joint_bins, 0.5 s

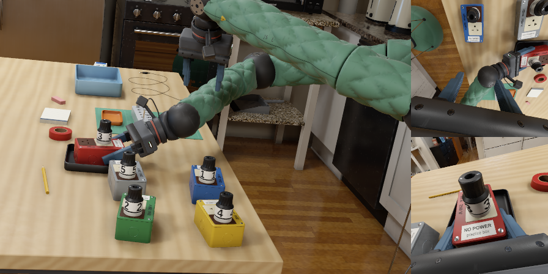R joints 74 33 -84 85 -164 53 75, 1064 -143 829, 90 1 -44, 1 -100 0, 70. L joints 96 23 -82 76 111 -91 -60, 881 -22 1056, -15 -31 -94, 90 -44 0, 62. Torso joints 552. Camera 1356 1364 1442, -32 -89 -33, -95 29 14

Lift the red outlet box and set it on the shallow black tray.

128 132 129 138 129 134 128 204 128 128 128 128 128 128 128 143 128
